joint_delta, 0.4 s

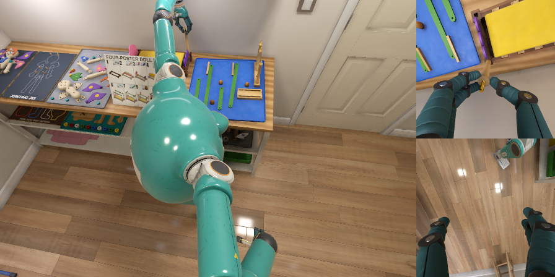R joints 65 133 -113 144 69 -36 -22, 112 -455 64, 1 1 -100, 64 77 1, 126, tips 0 -75 146, 12 74 147, -12 74 147. L joints 64 101 -83 30 -51 89 74, 257 796 224, 5 -8 -100, -66 74 -9, 15, tips 0 16 145, 12 -17 146, -12 -16 146. Torso joints 474. Base. Camera -29 -452 1024, 14 49 -86, 93 -37 -5

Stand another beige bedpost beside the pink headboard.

R500500500500500500500500i500500500m500500500 L614551548621376552595514t500508500i500494500m500493500 B500500500
